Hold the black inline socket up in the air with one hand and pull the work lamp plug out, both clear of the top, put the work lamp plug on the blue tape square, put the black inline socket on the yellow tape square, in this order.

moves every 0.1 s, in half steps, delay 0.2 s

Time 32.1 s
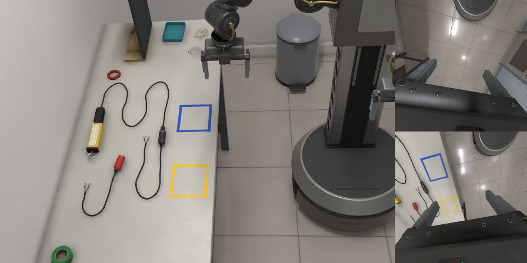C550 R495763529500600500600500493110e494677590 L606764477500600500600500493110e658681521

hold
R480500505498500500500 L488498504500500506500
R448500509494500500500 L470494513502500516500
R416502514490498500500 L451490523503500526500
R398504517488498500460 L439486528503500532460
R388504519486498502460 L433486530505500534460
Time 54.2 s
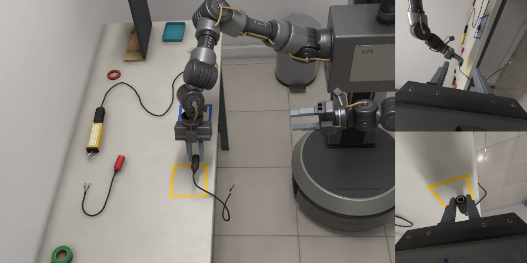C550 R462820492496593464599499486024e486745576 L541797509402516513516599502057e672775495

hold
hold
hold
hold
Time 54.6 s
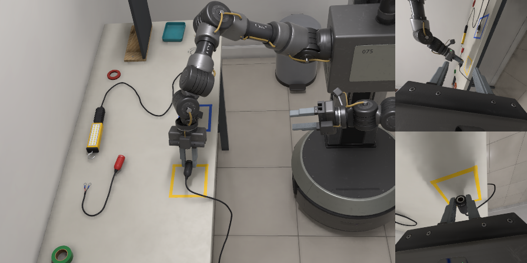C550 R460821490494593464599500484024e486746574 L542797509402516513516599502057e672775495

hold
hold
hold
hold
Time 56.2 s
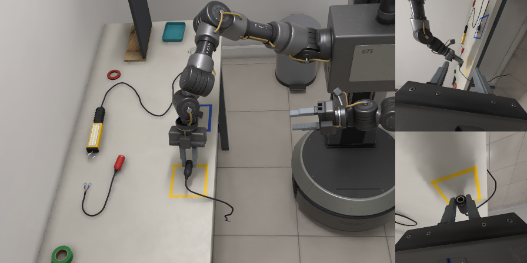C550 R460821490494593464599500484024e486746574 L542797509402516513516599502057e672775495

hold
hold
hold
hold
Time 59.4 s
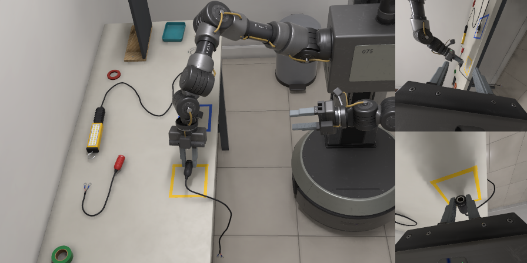C550 R460821490494593464599500484024e486746574 L542797509402516513516599502057e672775495

hold
hold
hold
hold
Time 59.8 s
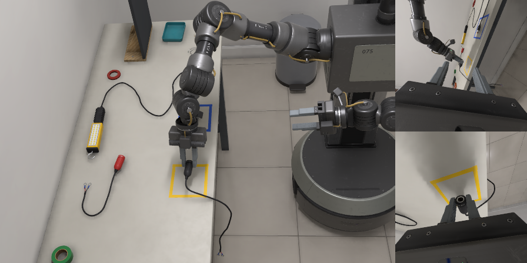C550 R460821490494593464599500484024e486746574 L542797509402516513516599502057e672775495

hold
hold
hold
hold
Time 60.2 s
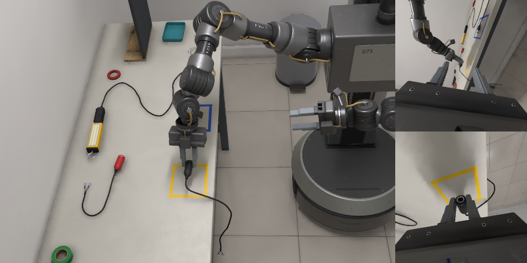C550 R460821490494593464599500484024e486746574 L542797509402516513516599502057e672775495

hold
hold
hold
hold
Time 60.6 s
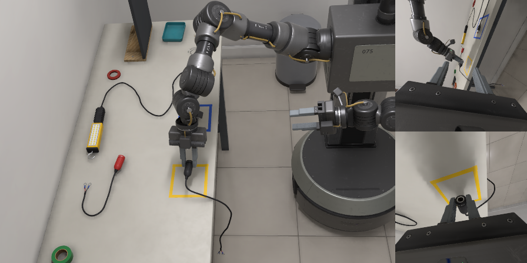C550 R460821490494593464599500484024e486746574 L542797509402516513516599502057e672775495

hold
hold
hold
hold
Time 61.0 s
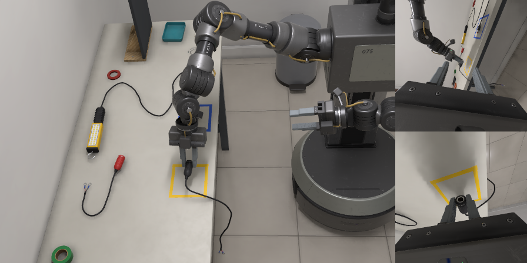C550 R460821490494593464599500484024e486746574 L542797509402516513516599502057e672775495

hold
R500496500
R498474504496500502500
R498446508494500506500
R496414514490500508500e519462536
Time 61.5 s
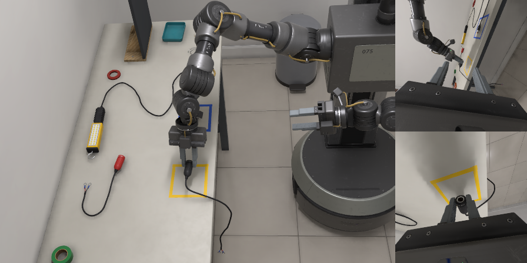C550 R459819490494593463599500484024e487745575 L542797509402516513516599502057e672775495

R496392516488500508500e525454541
R494380516486500508500
R494380516486500510500
R494382518488500510500
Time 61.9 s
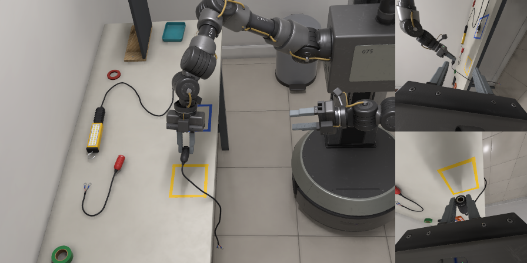C550 R458800493489589456599504484024e491737583 L542797509402515513516599502057e672775495

R494382518486500510500
R494380518486500510500
R494382516486500510500
R492378516486500510500
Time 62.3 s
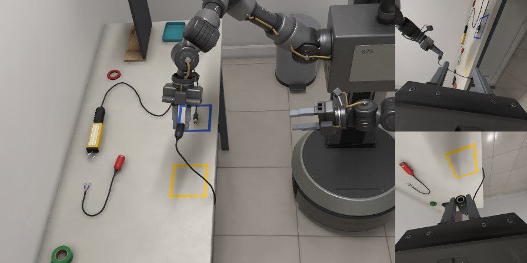C550 R457776496483584448598510483024e497730590 L542797509402515513516599502057e672775495

R494380516488500508500
R494380516486500508500
R494382516486500510500
R491384520484500512500
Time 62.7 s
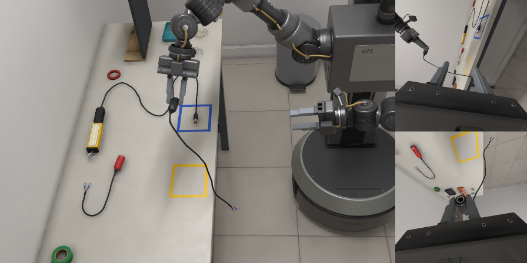C550 R456752500478577441597514482024e505722592 L542797509402516513516599502057e672775495

R485388522484500512500
R475408525486500508500
R463432527e513494464
R451452529496502502500e500506432
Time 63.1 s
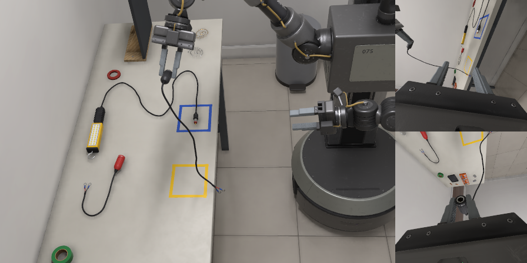C550 R453730504473569433596519481024e511717591 L542797509402515513516599502057e672775495

R437472534e492514424
R425494538e480522440
R425504540500500502500e475526461
R437504536
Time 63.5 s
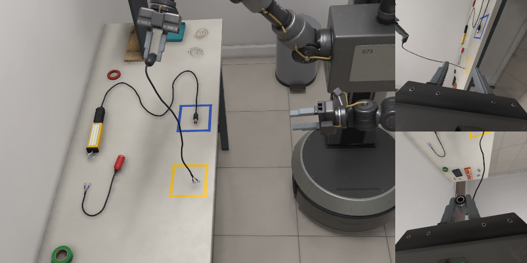C550 R441724511472568432596520480024e510719579 L542797509402515513516599502057e672775495

R463504521
hold
hold
hold
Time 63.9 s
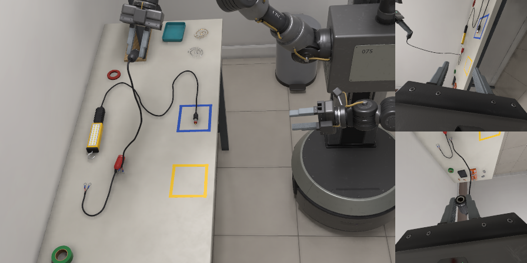C550 R432725516471568432596521480024e506723576 L541797509402516513516599502057e672775495

hold
hold
hold
hold
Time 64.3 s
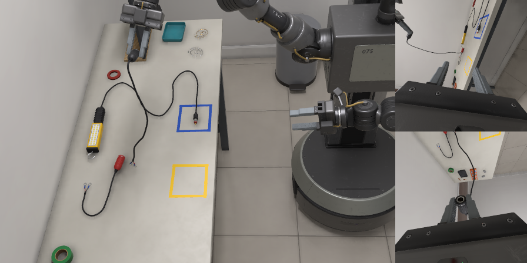C550 R432725516471568432596521480024e507723576 L542797509402516513516599502057e672775495

hold
hold
hold
hold
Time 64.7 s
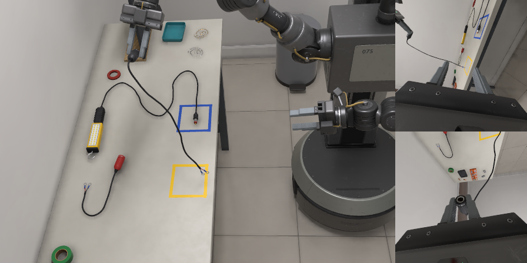C550 R433725516471568432596521480024e507723576 L542797509402516513516599502057e672775495

hold
hold
hold
hold
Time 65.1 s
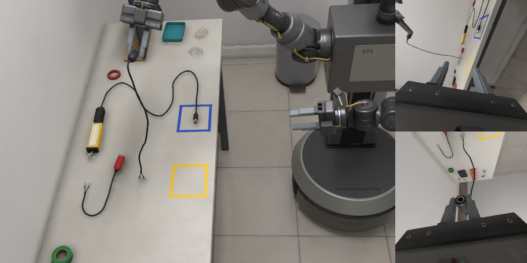C550 R433725516471568432596521480024e507723576 L542797509402516513516599502057e672775495

hold
hold
hold
hold
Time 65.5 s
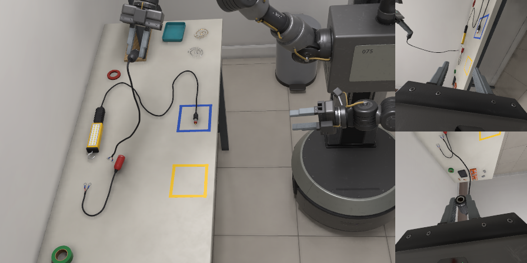C550 R433725516471568432596521480024e507723576 L542797509402516513516599502057e672775495

hold
hold
hold
hold
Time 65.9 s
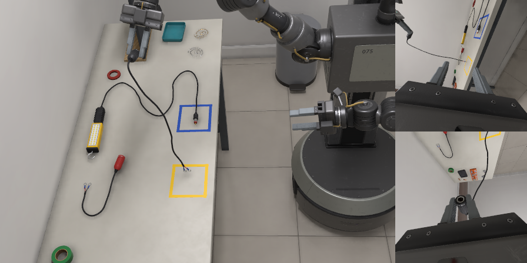C550 R433725516471568432596521480024e507723576 L542797509402516513516599502057e672775495

hold
hold
hold
hold
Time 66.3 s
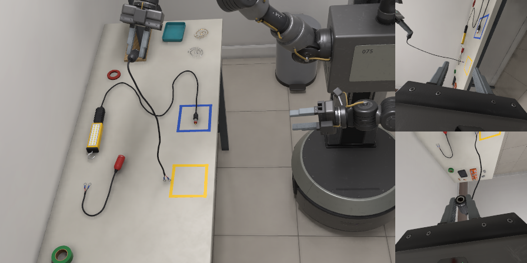C550 R433725516471568432596521480024e507723576 L542797509402516513516599502057e672775495

hold
hold
hold
hold
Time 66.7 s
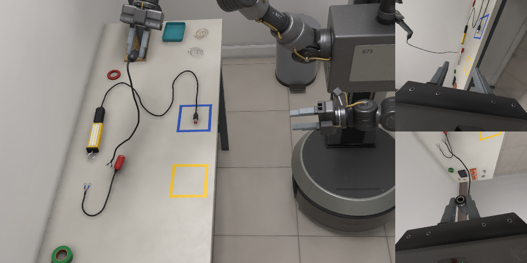C550 R433725516471568432596521480024e507723576 L542797509402516513516599502057e672775495

hold
hold
hold
hold
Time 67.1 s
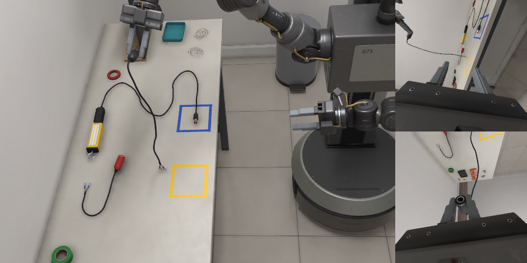C550 R433725516471568432596521480024e507723576 L542797509402516513516599502057e672775495

hold
hold
hold
hold
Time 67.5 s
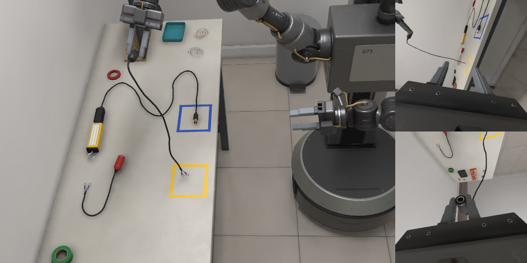C550 R433725516471568432596521480024e507723576 L542797509402516513516599502057e672775495

hold
hold
hold
hold
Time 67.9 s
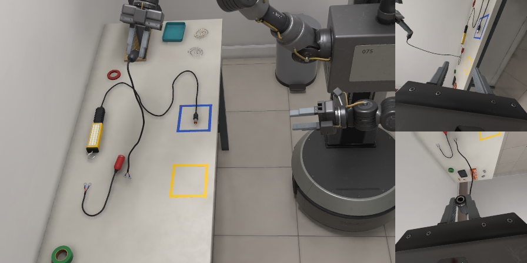C550 R433725516471568432596521480024e507723576 L542797509402516513516599502057e672775495

hold
hold
hold
hold
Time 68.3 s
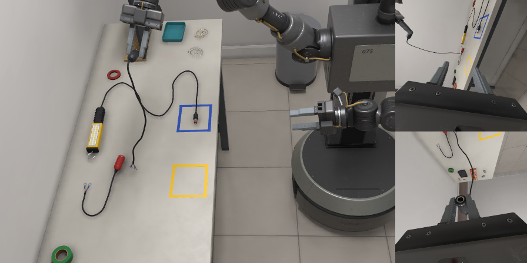C550 R433725516471568432596521480024e507723576 L542797509402516513516599502057e672775495

hold
hold
hold
hold
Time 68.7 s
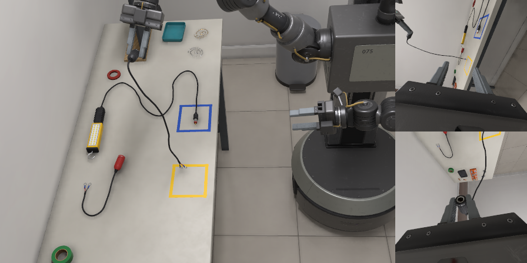C550 R433725516471568432596521480024e507723576 L542797509402516513516599502057e672775495

hold
hold
hold
hold
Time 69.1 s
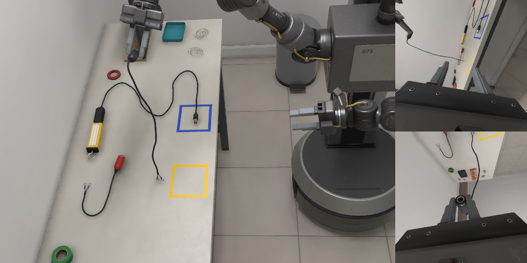C550 R433725516471568432596521480024e507723576 L542797509402516513516599502057e672775495

hold
hold
hold
hold
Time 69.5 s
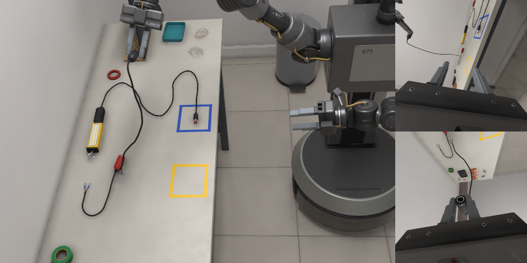C550 R433725516471568432596521480024e507723576 L542797509402516513516599502057e672775495

hold
hold
hold
hold
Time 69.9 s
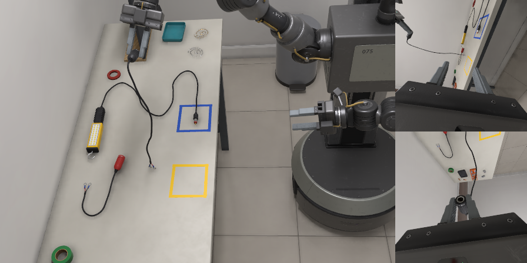C550 R433725516471568432596521480024e507723576 L542797509402516513516599502057e672775495

hold
hold
hold
hold
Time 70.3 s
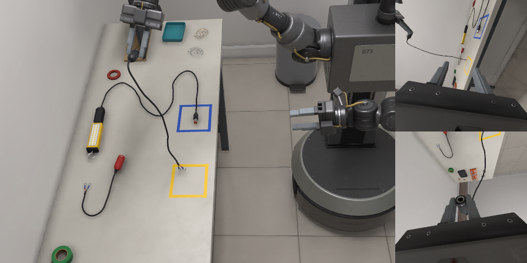C550 R433725516471568432596521480024e507723576 L542797509402516513516599502057e672775495

hold
hold
hold
hold
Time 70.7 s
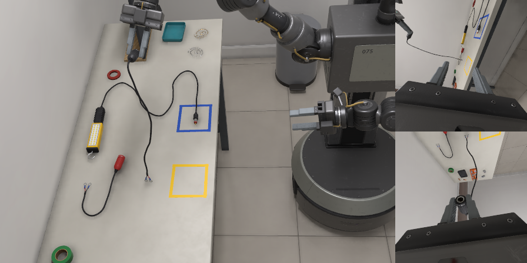C550 R433725516471568432596521480024e507723576 L542797509402516513516599502057e672775495

hold
hold
hold
hold
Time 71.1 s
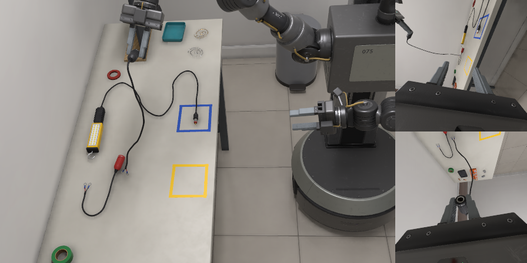C550 R433725516471568432596521480024e507723576 L542797509402516513516599502057e672775495

hold
hold
hold
hold
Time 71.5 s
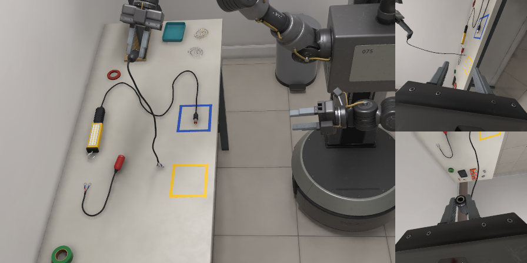C550 R433725516471568432596521480024e507723576 L542797509402516513516599502057e672775495

hold
hold
hold
hold
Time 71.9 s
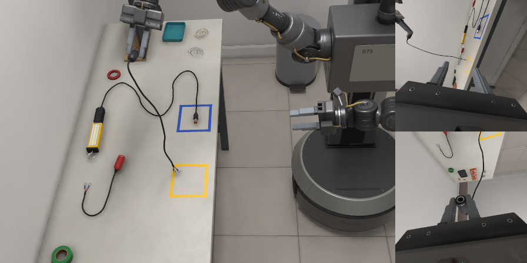C550 R433725516471568432596521480024e507723576 L542797509402516513516599502057e672775495

hold
R500502500
R494522498502500498500
R488548492504500496500
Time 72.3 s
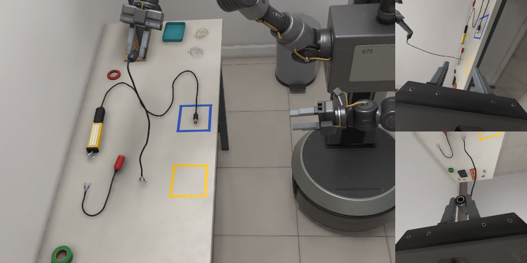C550 R433725516471568432596521480024e506723576 L542797509402516513516599502057e672775495

R480578487506500494500
R478600481510500492500
R483606474512500492500
R493606466512500492500
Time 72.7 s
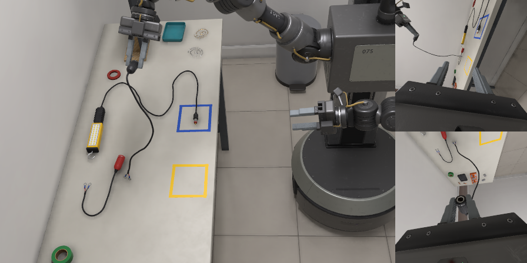C550 R429739513474572435597518481024e502726578 L542797509402516513516599502057e672775495

R503604458512500490500
R507604454512500490500
R509602452512500490500
R513600454512498490500
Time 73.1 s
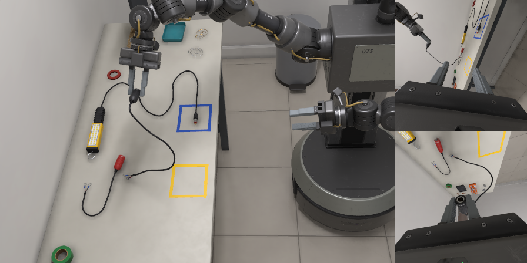C550 R428760505479578442598513482024e496733577 L542797509402516513516599502057e672775495

R521600457512500490500
R529600461512500490500
R537600467512500492500
R545598473512498492500
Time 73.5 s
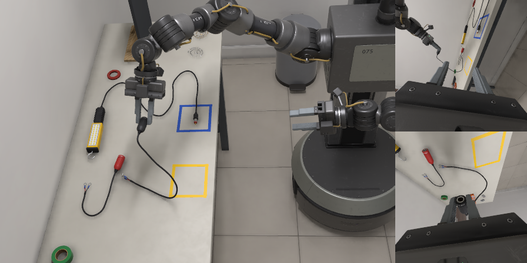C550 R432781496485584449598507483024e491740573 L542797509402516513516599502057e672775495

R556594481510498494500
R564592488510500494500
R568590492510500494500
R568588492510500494500
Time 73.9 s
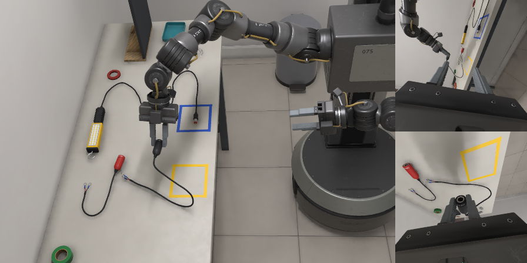C550 R442800492489589455599504483024e486747576 L542797509402516513516599502057e672775495

R562582492510500494500
R558576493508500494500
R546560495508500496500
R536544497506498496500
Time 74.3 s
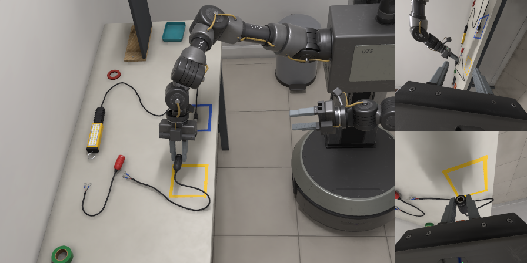C550 R455817490492592461599501483024e482753576 L542797509402516513516599502057e672775495

R520522499
R508508500
hold
hold
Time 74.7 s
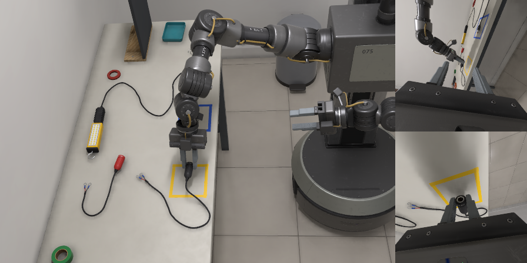C550 R460823490494593464599500484024e481754575 L542797509402516513516599502057e672775495

hold
hold
hold
hold
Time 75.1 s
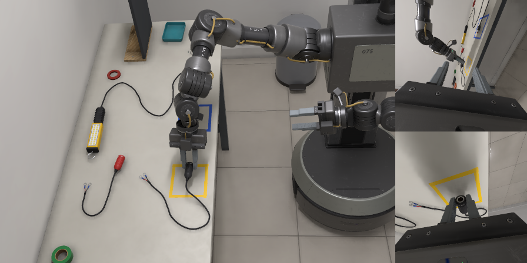C550 R460823490494593464599500484024e481755575 L542797509402516513516599502057e672775495

R500514500
R500528500
R500534500
R500530500
R500524500
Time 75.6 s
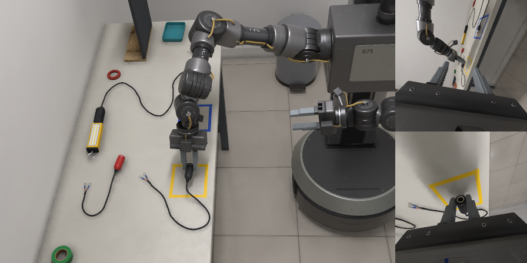C550 R460827490494593464599500484024e480757575 L542797509402516513516599502057e672775495

R500518502500502500533
R500510502
R502504500
hold
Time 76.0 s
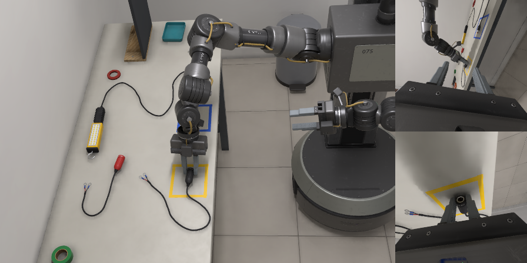C550 R459832490494593464599500483033e479759575 L542797509402516513516599502057e672775495

hold
hold
hold
hold
R500480500
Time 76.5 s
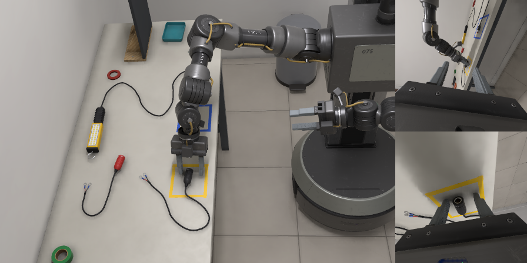C550 R460832490494593464599500483057e479759575 L542797509402516513516599502057e672775495

R500458500
R500434504
R502422506
R502418510
R502426510
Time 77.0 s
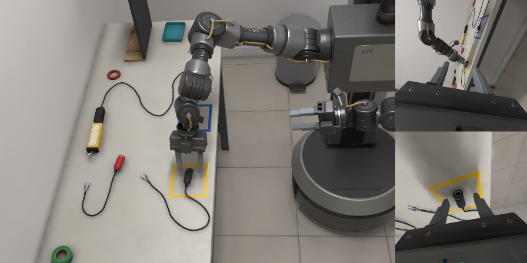C550 R459823490494593464599500483057e482753575 L542797509402516513516599502057e672775495

R502438510
R502452508
R500472506
R500488502500498500500
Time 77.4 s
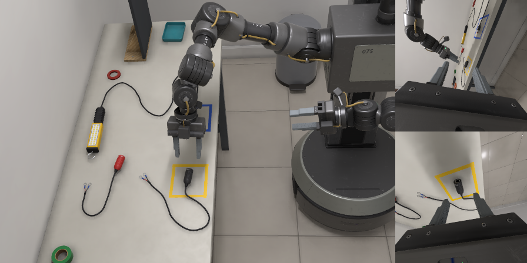C550 R460809492494593464599500483057e485747577 L542797509402516513516599502057e672775495

hold
hold
hold
hold
